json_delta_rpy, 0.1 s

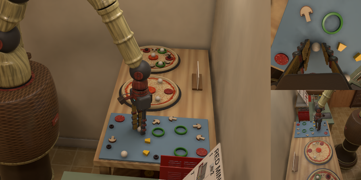R 569 28 32, 0 0 -100, 64 -77 0, 35. Base. Camera 827 -1168 1042, -19 81 -56, 97 22 0

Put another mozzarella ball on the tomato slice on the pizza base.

{"arm": {"grip": 0.19}}
